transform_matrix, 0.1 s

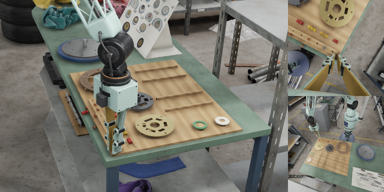R 795 12 38, 0 0 -100, 86 -51 0, 10. Base. Camera 1235 -1117 919, -26 83 -50, 95 32 4
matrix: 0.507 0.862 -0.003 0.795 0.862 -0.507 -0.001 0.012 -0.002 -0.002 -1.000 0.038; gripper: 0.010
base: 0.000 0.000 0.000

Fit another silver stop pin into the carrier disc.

matrix: 0.508 0.862 -0.001 0.795 0.862 -0.508 -0.001 0.012 -0.001 -0.001 -1.000 0.045; gripper: 0.000
